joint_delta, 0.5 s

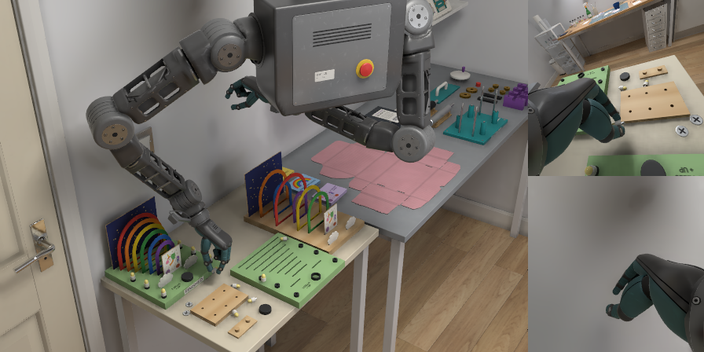R joints -20 3 -42 120 -9 -15 13, 378 131 403, 51 60 -61, 61 24 75, 11, tips 15 29 124, 15 65 126, 6 44 74, -10 40 66. L joints 8 66 -84 101 79 -43 -99, 42 309 60, -14 15 -98, 62 79 4, 2, tips 15 -34 124, 16 -58 126, 7 -44 69, -10 -41 61. Torso joints 711. Base. Camera -1454 685 1244, 82 -29 -50, -35 -94 -3

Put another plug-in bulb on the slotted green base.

R500500500500499500500501t500500500i500500500m500500500r500500499 L281558565590167850669498t501495499i501505499m500500499r500500501 B500500500
